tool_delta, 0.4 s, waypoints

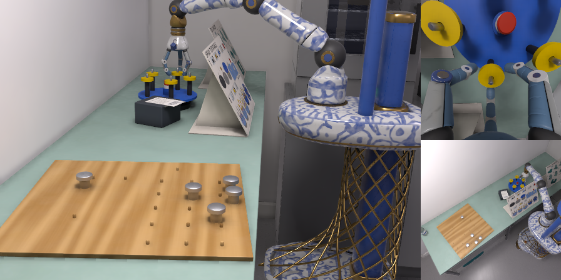R -125 407 2099, -1 100 0, -79 0 61, 57, tips 0 -36 147, 31 18 147, -32 18 147. Base. Camera 530, 1 32 95, 100 -2 0

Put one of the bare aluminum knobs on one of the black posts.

R501499484t500499500i500500500m500500500 B500500500
